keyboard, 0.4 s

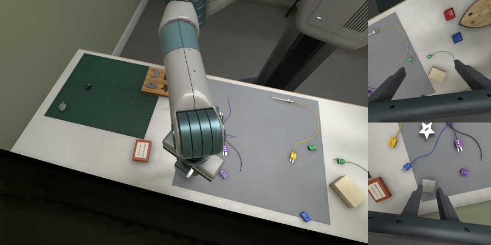R 28 519 102, 0 100 0, 81 0 -58, 36. L 540 389 142, 0 100 0, 88 0 -48, 128. Base. Camera 1359, 2 91 42, 100 -3 0

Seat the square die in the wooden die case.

R> a2 f15
